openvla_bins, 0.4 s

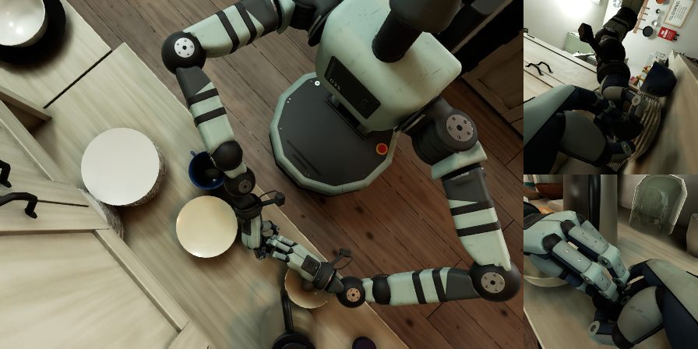R 30 169 990, 62 36 69, -40 91 -12, 14, tips 15 22 91, 14 59 91, 5 38 55, -8 36 48. L 34 171 971, -75 -16 64, 46 57 68, 31, tips 13 -18 104, 20 -61 105, 6 -61 105, -8 -34 56. Camera 1048, -1 -13 -99

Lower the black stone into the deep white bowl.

128 128 128 128 128 128 0 128 128 128 128 128 128 128 128 128 128 128 128 125 127 130 113 120 127 97 128 128 128 128 128 128 128 128 128 128 128 128
